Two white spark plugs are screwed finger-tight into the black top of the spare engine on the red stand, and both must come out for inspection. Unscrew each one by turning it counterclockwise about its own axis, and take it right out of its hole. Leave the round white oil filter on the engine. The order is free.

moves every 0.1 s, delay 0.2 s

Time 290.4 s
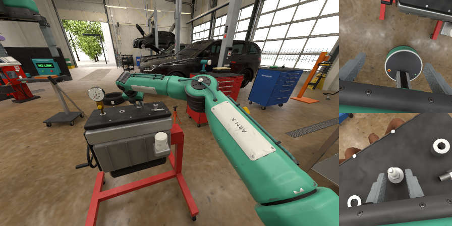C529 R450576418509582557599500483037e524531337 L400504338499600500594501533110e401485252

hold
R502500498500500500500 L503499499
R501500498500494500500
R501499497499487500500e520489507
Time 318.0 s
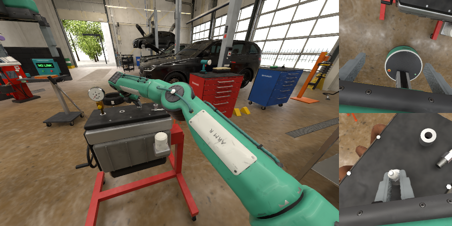C529 R450576419523582553592500460016e510534331 L400504338500600500594501533110e400486252

R502497495499462500500
R502497495499460500500
R503497495499460500500e544506513
R503496495499460500500e538512512
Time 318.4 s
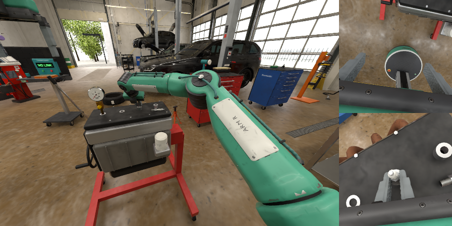C529 R450576419497581558600500504016e531526337 L400504338500600499594501533110e400485252

R504496495499460499500e531521513
R504496496500459499500e523527513
R504496496500459500500e513530511
R505496497500460500500 L501498497
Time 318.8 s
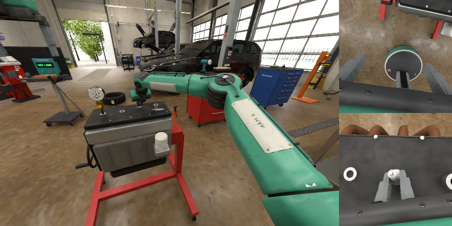C529 R450576418466582546581500559016e548531343 L400504338500600500594501533110e400485251

R504496498500461500500
R504497499500463500500
R503498499500468500500
R503499499501475501500
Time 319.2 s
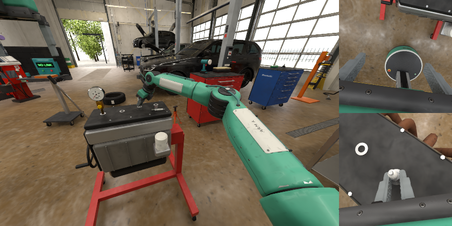C529 R450576418446582519534500594016e550543346 L400503338500600500594501533110e400485251

R503500499501484501500
R503500499501492501500
R503500499500497500500 L502500499
hold
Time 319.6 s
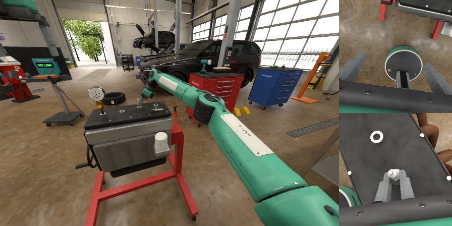C529 R450576418443582497495500600016e535548345 L400503338500600500594501533110e400485252

L502499499
hold
R503500499500501500521
R503500499500502500500
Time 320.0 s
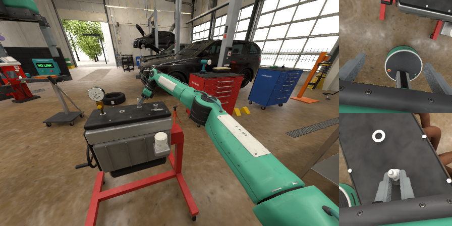C529 R449576418443582496494500600016e534548345 L400504338500600500594501533110e400486252

R503499499500505500500
R503497499500514500500e522494504
R504495498500524500500
R504494496500533500500e535479501
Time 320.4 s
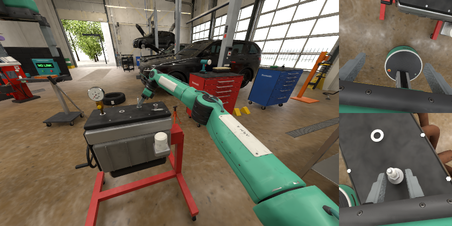C529 R450576418443582498497500600037e536548346 L400504338499600500594501533110e400486252

R503496496500540500500e525472496
R502497496500545500500e509467492
R500499496500547500500e491467489
R498499497500548500500e472468486
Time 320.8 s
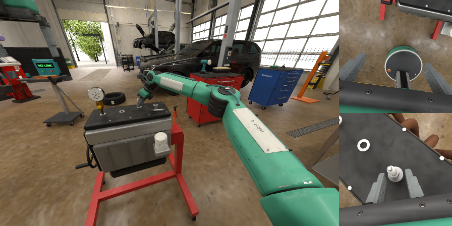C529 R451575418448582524542500591037e551539346 L400504338499600500594501533110e400486252

R498499498499551500500
R498499499499553500500e442485482
R498500500500554500500
R499502501501550499500
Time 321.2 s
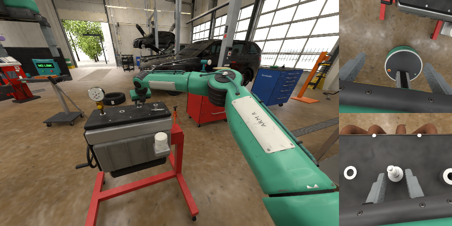C529 R451575417476582552591500542037e543525340 L400504338499600500594501533110e400486252

R500503501500542499500
R501503501500532500463
R502503499500519500500
R503502498500509500500
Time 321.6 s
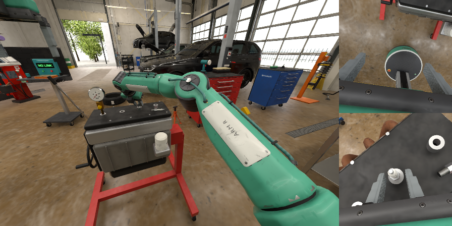C529 R450576419519582554594500467037e511533331 L400504338500600500594501533110e400486252

R502500498500501501500
R502500498500496501500
R501499498500488500500
R501498497499480500500
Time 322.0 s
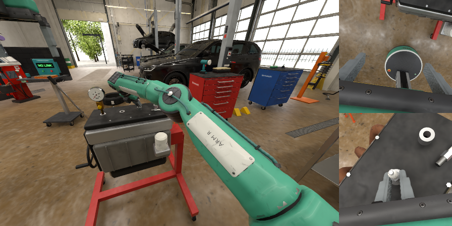C529 R450576419526582552590500456016e508536330 L400504338500600500594501533110e400486252

R501497497499471500500
R502497496499465500500
R502496496499462500500
R503496495499461500500
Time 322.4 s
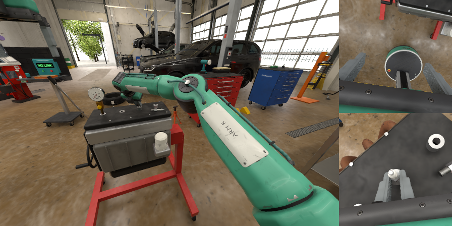C529 R450576419510582557598500482016e521528335 L400504338500600500594501533110e400486252

R503496495499460500500e543509513
R503496496500459500500e536515512
R504496496500459500500e528523512 L501498497e504501504
R504495496500459500500e519528512
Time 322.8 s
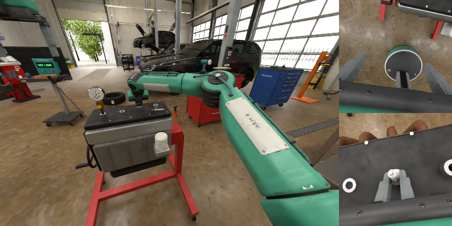C529 R450576418478582553592500538016e542528340 L400504338500600499594501533110e400485251

R504495497500460500500e509531510
R504495497500460500500e495530508
R504496498500461500500e480527505
R503497499501464500500e467523501
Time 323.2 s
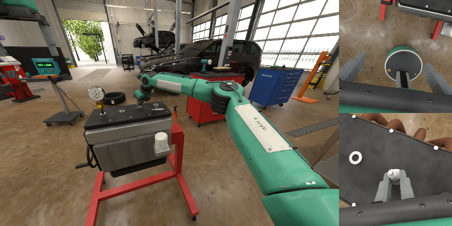C529 R450576418452582531555500584016e552538345 L400504338500600499594501533110e401485251

R503498499501471501500
R502499499500479501500
R503499499500488501500
R503499499500496500521
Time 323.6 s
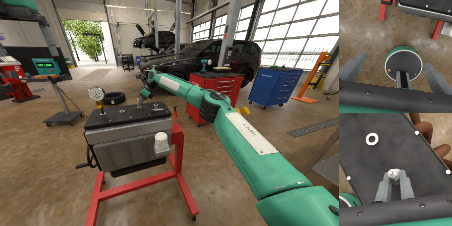C529 R450576418443582503506500600016e542547346 L400504338500600500594501533110e401485251

R503499500500501500500 L502500499
R503498499500507500500
R503497498500518500500
R504495497501528500500e539485504 L501499499
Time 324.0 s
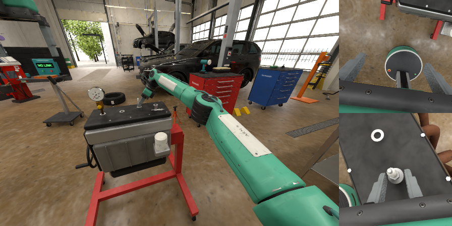C529 R450576419443582498497500600037e537548346 L400504338499600500594501533110e400485252

R504495496500536500500e534474498
R503496496500542500500e519468494
R500498496500546500500e502467490
R499499497500547500500e484467487
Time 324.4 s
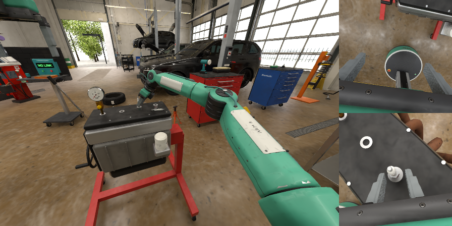C529 R451575418446582519533500595037e550541346 L400504338499600500594501533110e400485252

R498500498500549500500 L499500499
R498499498500552500500e450478483
R498500499500554500500
R499500500500554500500e429507482
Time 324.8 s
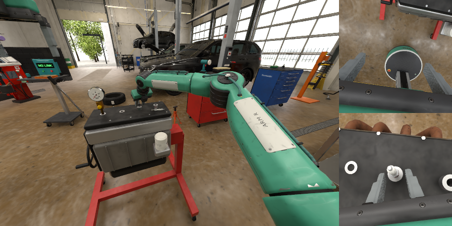C529 R451575418471582549585499552037e546527341 L400504338499600500594501533110e400485252

R499502501500547500500 L501499499
R499503501500538500463e438538487
R502504501500526500500
R504503499500515500500
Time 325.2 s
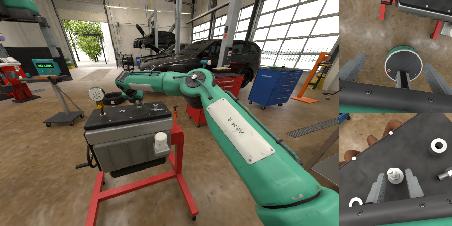C529 R450575418511582556598500480037e520527334 L400504338500600500594501533110e401485252

hold
R502502498499499500500 L502499499
R501501498499492500500
R501500498499485501500
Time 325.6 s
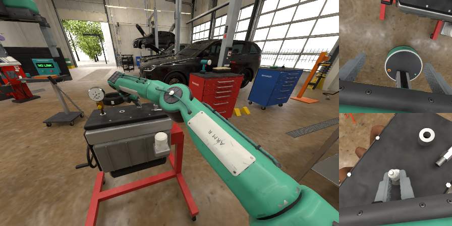C529 R450576419526581552590500455016e508536330 L400504338500600500594501533110e401485252

R501499497499477501500
R502499496499469500500
R502498496499463500500
R502498495499461500500
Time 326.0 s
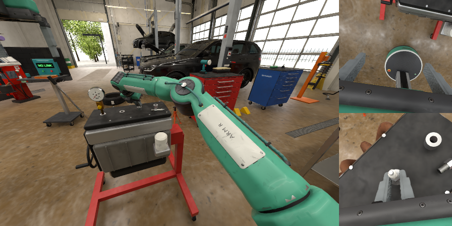C529 R450576419514581556597500475016e518530334 L400504338500600500594501533110e401485252

R503498495499460500500e545506514
R503497496499460499500e538512512
R503497496499460499500e531520512
R504497496499459499500e524526512
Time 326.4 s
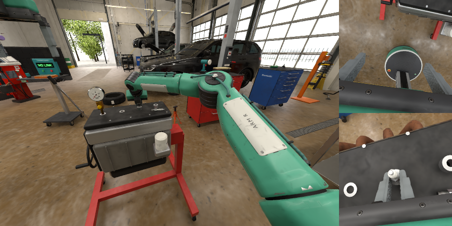C529 R450576418482581555595501530016e540528340 L400504338500600500594501533110e401485251

R504497497500459500500e514531512
R505497497500460500500e503529509 L501498497
R504497498500461500500
R504498499500462500500
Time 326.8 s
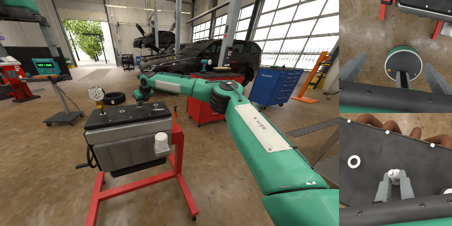C529 R450576418455582535562500579016e552537345 L400504338500600500594501533110e401485251

R503499499500466500500
R503500499501474500500
R502500499501483501500
R503501499500491501500
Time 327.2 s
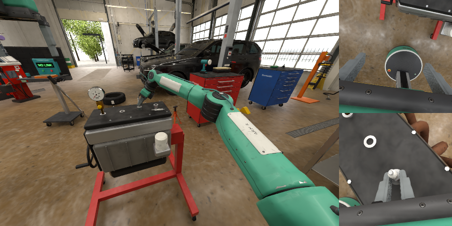C529 R450575418443582506511501599016e543547347 L400504338500600500594501533110e401485251

R503501499500496500500
L502500499
hold
L502499500
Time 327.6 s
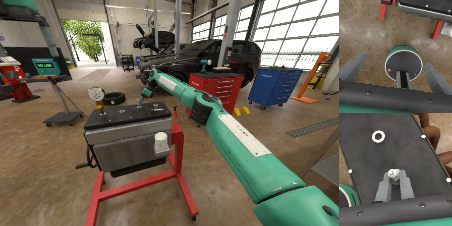C529 R449575418443582497494500600016e535548345 L400504338499600500594501533110e401485252

hold
R503501499500500500521
R503501500500502500500
R503500499500504500500
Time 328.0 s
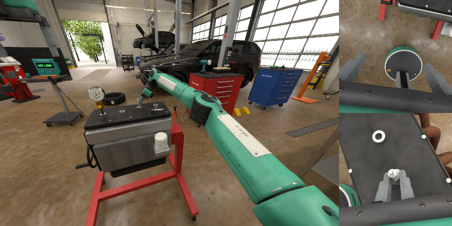C529 R449575418443582497494500600016e534548345 L400504338499600500594501533110e401485252

R503497498500511500500
R504495498500521500500e533492504
R504495497500532500500e538485502
R503495496500541500500e529478499
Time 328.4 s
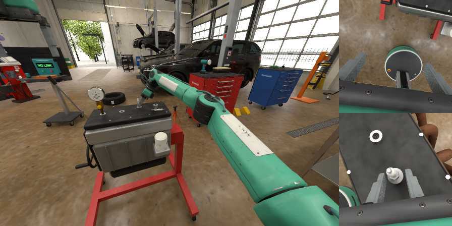C529 R450576419443582501502500600037e539548346 L400504338500600500594501533110e401485252

R501497496500546500500e513471494
R499498496500547500500e494467490
R499499497499548500500e477469488
R499499498499551500500
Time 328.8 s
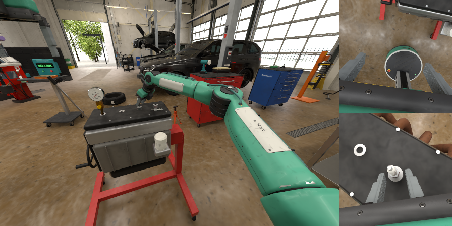C529 R451575418452582532555500584037e552538346 L400504338499600500594501533110e400485252

R498499499500554500500
R498501500500554500500e433497482
R499502500500551499500
R500502501500543499500
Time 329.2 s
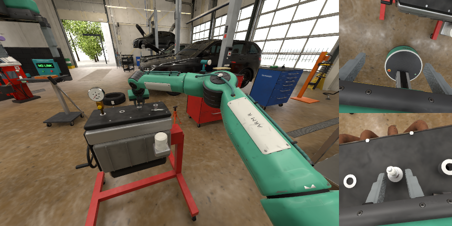C529 R450575418486582555597500525037e538527340 L400504339499600500594501533110e400485252

R501503501500533500463
R502503500500520500500
R503501498500509500500
R502500498
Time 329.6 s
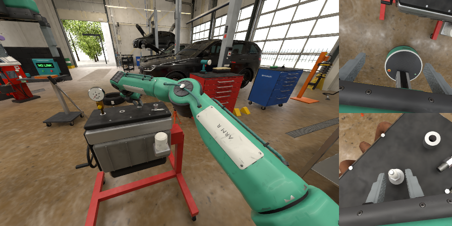C529 R450576419521582553593500463036e512534332 L400504338500600500594501533110e401485252

R502500498500496500500
R501499498500489500500
R501498497500481500500e531482509
R501497497500472500500
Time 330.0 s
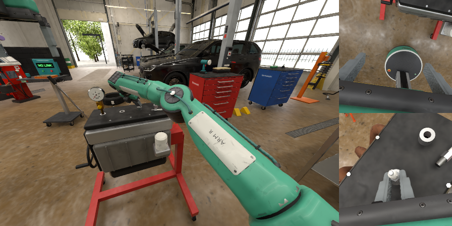C529 R450576419525582552590500457016e509536331 L400504338500600500594501533110e401485252

R502496496500465500500
R502496495499462500500
R502496495499460500500e547499513
R503496495499460500500e542507512
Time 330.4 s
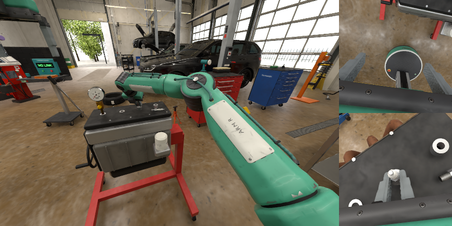C529 R450576419503582558600500494016e527528337 L400504338500600500594501533110e401485252

R503496495500459500500e536515513 L501498497
R504495496500459500500
R504495496500459500500
R504495497500460500500
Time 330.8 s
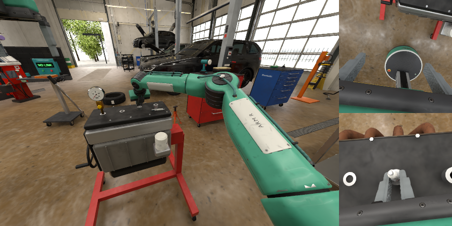C529 R450576418471582550586500551016e546529342 L400504338500600499594501533110e401485251

R505495497500460500500
R504496498501461500500e483523504
R504497499501464500500
R503498499501470501500
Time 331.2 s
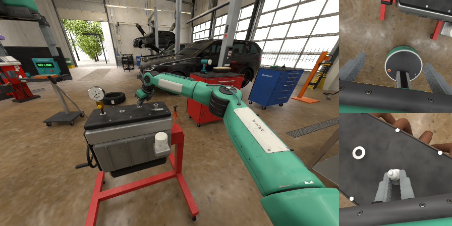C529 R450576418448582524543501590016e551542346 L400503338500600500594501533110e401485251

R503499499501478501500
R503499499500487501500
R503499499500494500521
R503499499500500500500
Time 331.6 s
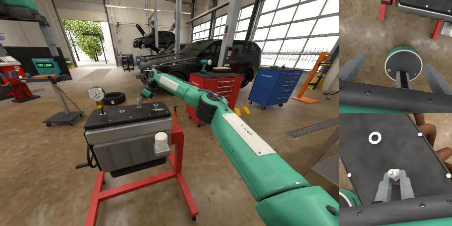C529 R450576418443582500500500600016e539548346 L400504338500600500594501533110e401485251

R503498499501506500500 L502500499
R503497499501516500500
R504495498500527500500 L501499499
R504495496500536500500e534482501
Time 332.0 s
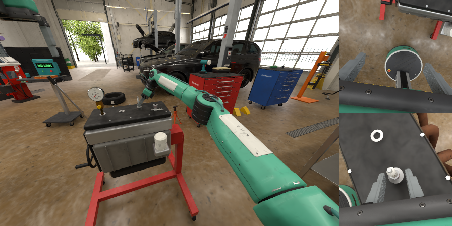C529 R450576418443582499499500600037e537548346 L400504338499600500594501533110e400485252

R502496496500542500500e523473495
R501497496500546500500e505468492
R499499497500547500500e487468489
R498499497500549500500 L499500498
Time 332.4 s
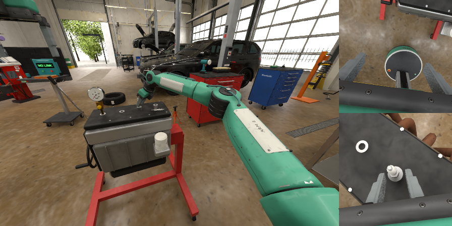C529 R451574418450582527546499589037e552540346 L400504338499600500594501533110e400485252

R498500498499552500500e453478484
R498500499500554500500
R499500501500553500500 L501499499
R500501501500548500500e429517482
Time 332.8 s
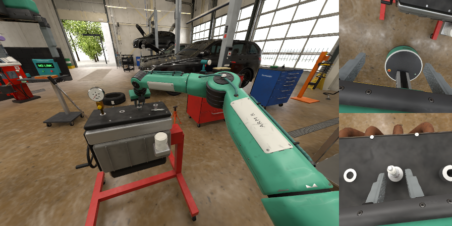C529 R450575417480582553593500536037e542527341 L400504338499600500594501533110e400485252

R501503502500540500500
R501503500500528500463
R502503498500515500500
R503501498500506500500
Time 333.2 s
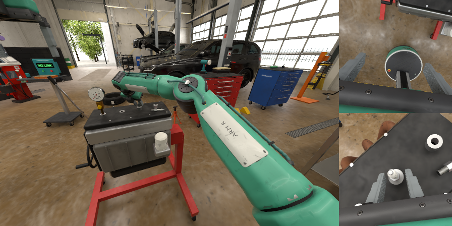C529 R450575419518582554595500469037e515532333 L400504338500600500594501533110e401485252

R502500498500500500500
R501499498500494500500 L502499499
R501499497500486500500
R501498497500477500500
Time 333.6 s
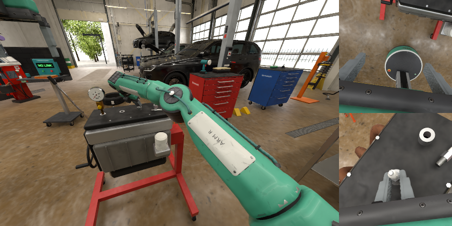C529 R450576419525582552590500456016e508536331 L400504338499600500594501533110e400485252

R501497496499469500500e545480512
R502496495499464500500e548484512
R502496495499461500500e548494513
R503496495499460500500e546505514
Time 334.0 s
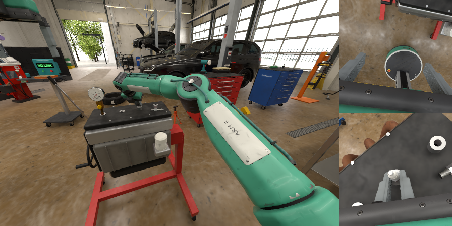C529 R450576419508582557599500486016e523528335 L400504338500600500594501533110e400485251

R503496495499460500500e541513514
R503496495500460499500e534521514
R504495496500459499500e525525513 L501498497
R504495496500459500500e517529511
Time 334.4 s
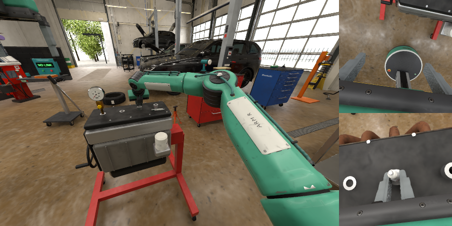C529 R450576418475582552591500543016e544528341 L400504338500600499594501533110e401485251

R505495497500460500500e504530510
R505496498500460500500e491529507
R504496498500461500500
R503497499500467501500
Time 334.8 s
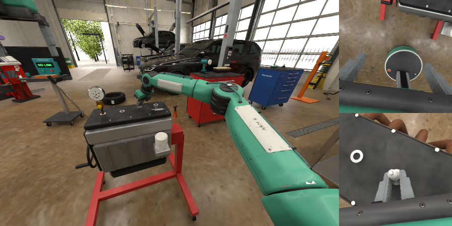C529 R450576418451582529551500586016e552539345 L400504338500600500594501533110e401485251

R502498499501474501500
R503499499501482501500
R503499499501490501500
R503499499500495500500 L502499499
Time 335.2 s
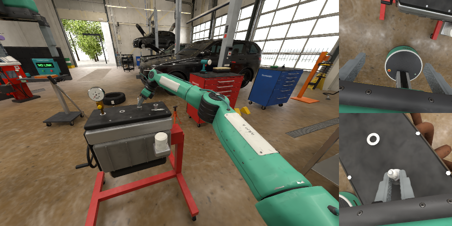C529 R450576418443582502504501600016e540547346 L400504338500600500594501533110e401485251

hold
hold
hold
R504499500500503500521
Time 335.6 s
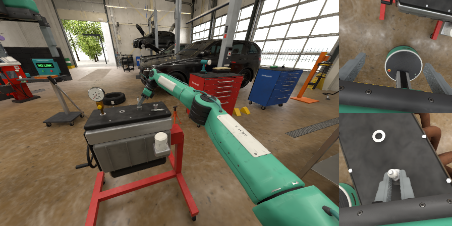C529 R449576418443582496494500600016e534548345 L400504338499600500594501533110e400485252

R504498500500507500500
R504497499500516500500
R504496497500526500500e538489504
R504495496501535500500e535477501
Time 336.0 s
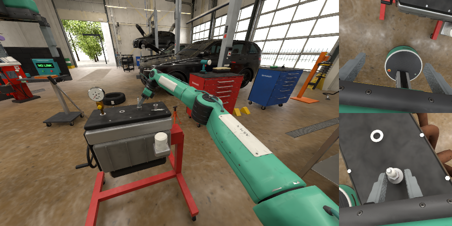C529 R450576419443582499498500600037e537548346 L400504338500600500594501533110e400485252

R503496495500541500500e523469495
R500497496500545500500e504466491
R499499497500547500500e487467488 L499500499
R498499497500549500500
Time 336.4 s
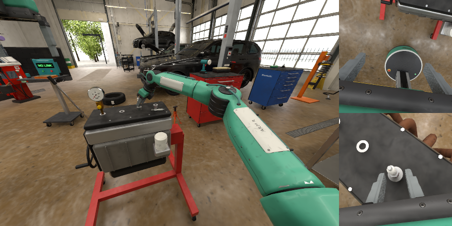C529 R451574418449582526545500589037e551538346 L400503338499600500594501533110e400485252

R498500498499552500500e454476482
R499500499500554500500
R499500500500554500500
R499501501500549500500
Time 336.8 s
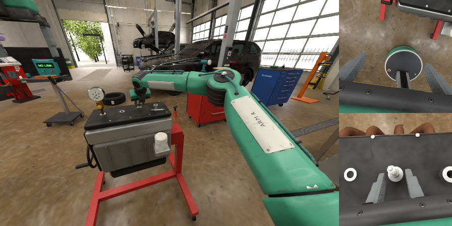C529 R450575417478582553592500538037e541525340 L400504338499600500594501533110e400485252

R500503502500540500500
R501503501500528500463
R502502499500516500500 L503499499
R503501498500507500500
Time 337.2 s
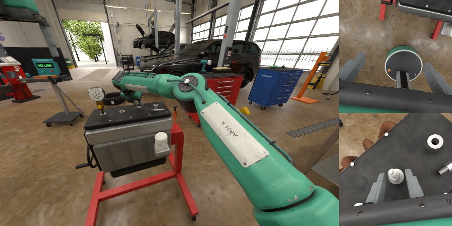C529 R450575419517582555595500470037e516530333 L400504338500600500594501533110e401485252

R502500498500501500500
R501500498500495500500 L501499499
R501499497500486500500
R501498497500478500500
